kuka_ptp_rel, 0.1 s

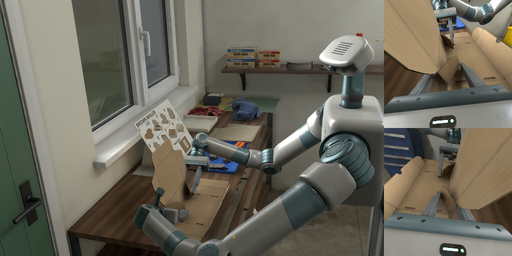R joints 37 21 -19 85 86 -88 122, 651 -83 33, 1 86 -51, 100 -3 -3, 47. L joints 55 36 -63 80 119 -58 110, 654 51 17, -3 -88 -46, -100 1 3, 80. Torso joints 645. Base. Camera 164 1217 821, 30 -89 -34, -95 -31 -6

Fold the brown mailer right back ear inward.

R: GRIP(16.1)
